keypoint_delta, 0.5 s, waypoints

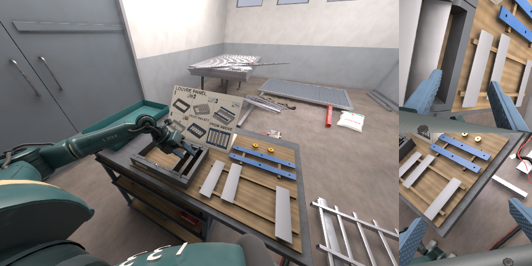R 473 251 89, -28 70 65, 93 5 36, 110. L -53 413 390, 63 78 4, 74 -58 -35, 62. Base. Camera 540, 0 61 79, 100 0 0

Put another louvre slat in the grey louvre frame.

R500500500 L654491417437566533413505543 B500500500
